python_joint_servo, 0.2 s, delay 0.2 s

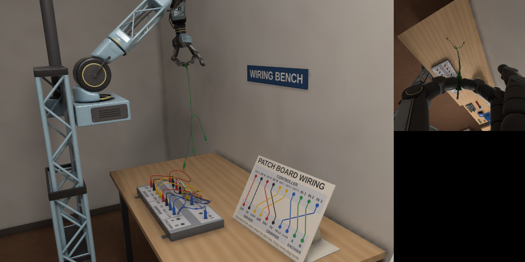R joints 0 48 66 84 130 -86 -79, 641 404 643, 4 -19 -98, 86 -50 13, 5, tips 0 -16 158, 30 94 176, 0 12 159, -30 94 176. Torso joints 824. Base. Camera -149 -1488 765, 39 89 -24, 91 -41 -5
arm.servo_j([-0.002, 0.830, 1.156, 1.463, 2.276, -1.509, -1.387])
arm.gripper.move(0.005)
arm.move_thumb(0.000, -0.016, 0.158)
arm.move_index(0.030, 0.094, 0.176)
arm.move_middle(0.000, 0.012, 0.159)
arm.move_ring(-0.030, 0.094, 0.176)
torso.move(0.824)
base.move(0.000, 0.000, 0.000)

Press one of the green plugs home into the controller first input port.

arm.servo_j([-0.007, 0.827, 1.157, 1.438, 2.274, -1.528, -1.403])
arm.gripper.move(0.000)
arm.move_thumb(0.000, -0.009, 0.155)
arm.move_index(0.030, 0.095, 0.176)
arm.move_middle(0.000, 0.003, 0.153)
arm.move_ring(-0.030, 0.094, 0.177)
